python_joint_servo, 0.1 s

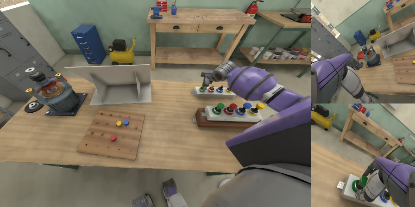R joints 28 65 -11 90 37 -58 53, 476 -529 85, 0 0 -100, 79 -62 0, 26, tips 15 20 124, 15 78 126, 6 44 74, -10 40 66. L joints 81 116 -31 128 106 -69 23, 339 383 429, 0 0 -100, -100 0 0, 96, tips 15 12 123, 21 -106 124, 4 -106 125, -12 -107 122. Torso joints 450. Base. Head -24 53. Camera 146 -30 567, 55 -25 -80, -41 -91 0
right.servo_j([0.489, 1.142, -0.198, 1.571, 0.640, -1.018, 0.918])
right.gripper.move(0.026)
right.move_thumb(0.015, 0.020, 0.124)
right.move_index(0.015, 0.078, 0.126)
right.move_middle(0.006, 0.044, 0.074)
right.move_ring(-0.010, 0.040, 0.066)
left.servo_j([1.407, 2.032, -0.534, 2.226, 1.842, -1.196, 0.405])
left.gripper.move(0.096)
left.move_thumb(0.015, 0.012, 0.123)
left.move_index(0.021, -0.106, 0.124)
left.move_middle(0.004, -0.106, 0.125)
left.move_ring(-0.012, -0.107, 0.122)
torso.move(0.450)
base.move(0.000, 0.000, 0.000)
head.move(-0.420, 0.926)

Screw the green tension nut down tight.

right.servo_j([0.495, 1.177, -0.216, 1.515, 0.777, -0.897, 0.708])
right.move_index(0.014, 0.076, 0.125)
left.servo_j([1.406, 2.030, -0.533, 2.224, 1.841, -1.197, 0.405])
head.move(-0.423, 0.926)
